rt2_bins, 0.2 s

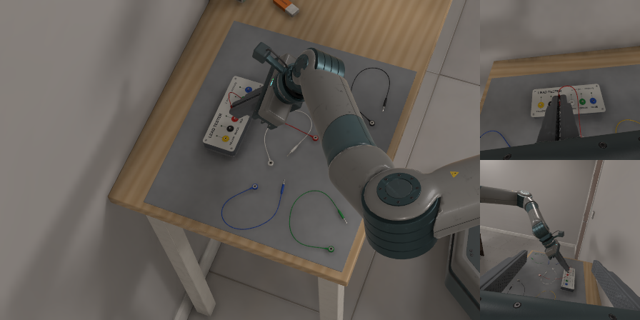R 700 -151 335, 4 97 -23, 100 -4 0, 128. L 777 167 75, 63 -7 -77, -11 -99 1, 3. Camera 459 905 1409, 19 -42 -89, -97 -23 -10

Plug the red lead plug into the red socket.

0 128 128 128 128 128 128 0 128 127 125 128 128 128 255
